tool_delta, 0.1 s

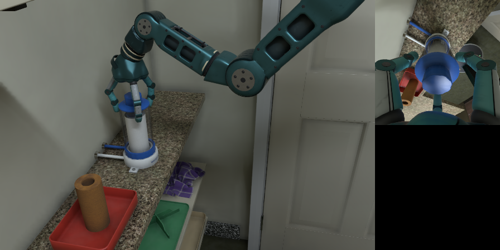R -167 437 859, 0 100 -1, 98 0 -22, 86, tips 0 -53 152, 43 25 152, -45 26 153. Base. Camera 608, -2 50 87, 100 5 0

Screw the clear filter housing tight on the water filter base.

R500501476501501500527t500485500i516509500m487508500 B500500500
